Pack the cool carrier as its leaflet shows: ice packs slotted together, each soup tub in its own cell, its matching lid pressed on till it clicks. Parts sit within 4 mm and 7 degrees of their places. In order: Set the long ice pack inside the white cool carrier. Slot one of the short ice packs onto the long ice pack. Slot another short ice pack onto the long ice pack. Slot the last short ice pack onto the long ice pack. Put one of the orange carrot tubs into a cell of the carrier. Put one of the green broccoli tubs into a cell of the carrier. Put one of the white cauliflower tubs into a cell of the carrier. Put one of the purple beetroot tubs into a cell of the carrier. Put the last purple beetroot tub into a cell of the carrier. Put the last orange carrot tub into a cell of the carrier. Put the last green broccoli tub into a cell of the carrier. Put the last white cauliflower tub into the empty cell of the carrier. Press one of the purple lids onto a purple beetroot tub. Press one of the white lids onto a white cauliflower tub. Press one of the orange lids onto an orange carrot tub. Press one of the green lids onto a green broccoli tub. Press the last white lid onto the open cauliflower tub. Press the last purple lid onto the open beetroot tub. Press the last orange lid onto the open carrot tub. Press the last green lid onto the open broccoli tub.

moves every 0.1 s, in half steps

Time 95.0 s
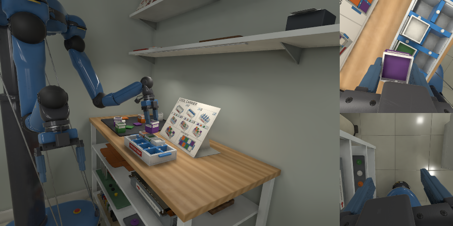C512 R430580376521595478429500430094e367558440 L485573511519597483435500424055e400548539

L557500403500522500500
L556498405500522500500
L555498402498520499500
L552498407498518499500
L547498418500516500500
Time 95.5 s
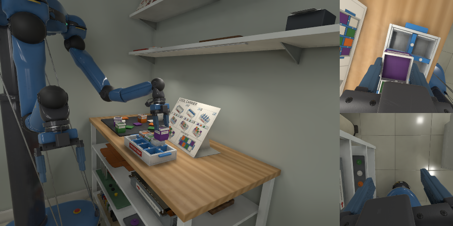C512 R430580376521595478429500430094e367558440 L499573485515597480422500438055e416535526

L538498436500514500500
L526498455499510497500
L516498472
hold
hold
